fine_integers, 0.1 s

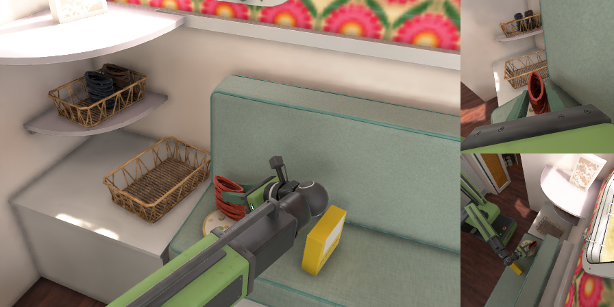R 716 -33 155, 34 81 -48, 92 -39 0, 40. Camera -13 -311 836, 76 30 -58, 38 -92 2
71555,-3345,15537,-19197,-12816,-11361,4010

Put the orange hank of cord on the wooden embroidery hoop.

71571,-3321,15456,-19186,-12814,-11389,3360
